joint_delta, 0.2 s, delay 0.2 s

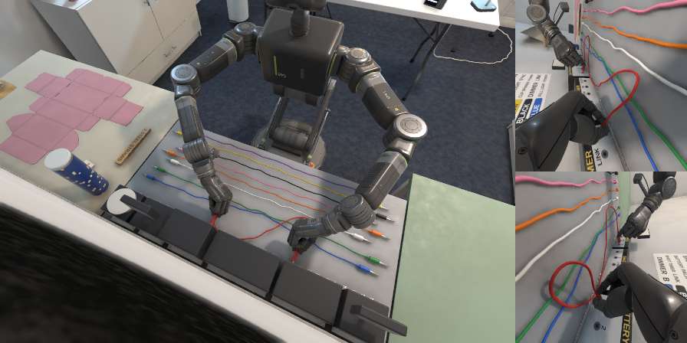R joints 103 19 -94 62 101 -33 -68, 749 -14 37, 67 1 -74, -2 100 0, 0, tips 15 36 124, 17 56 125, 7 44 74, -10 40 66, -22 39 60. L joints 102 45 -91 61 127 -44 -104, 743 276 36, 67 1 -74, -2 100 0, 0, tips 15 -37 125, 16 -56 126, 6 -44 74, -10 -40 66, -22 -39 59. Torso joints 136. Base. Camera 916 246 789, -43 -24 -87, -43 90 -3

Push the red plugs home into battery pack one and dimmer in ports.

R482466532422530476431500t500506498i500494498m500500497r500500497l501501498 L489458519422511473466500t501485494i502515494m500500496r500500496l501499496 B500500500
